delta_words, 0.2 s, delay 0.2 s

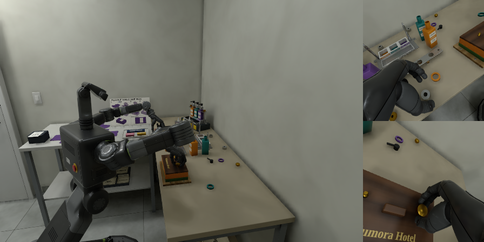R -25 627 1051, 0 100 -1, 100 0 -4, 26, tips 14 26 124, 23 68 126, 5 67 125, -10 43 56, -22 42 51. L -189 576 1451, -7 94 -34, -100 -7 1, 50, tips 15 -14 125, 24 -79 125, 6 -79 125, -10 -40 66, -21 -39 60. Base. Camera 719, 0 32 95, 100 0 0

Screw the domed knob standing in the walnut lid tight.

R up 3 near 1 ccw 49 open 5t500498500i500503500m500503500r500499503l500499503 L up 1 near 1 tipaway 0 close 1t500500500i500500500m500500500r500500499l500500500 B500500500
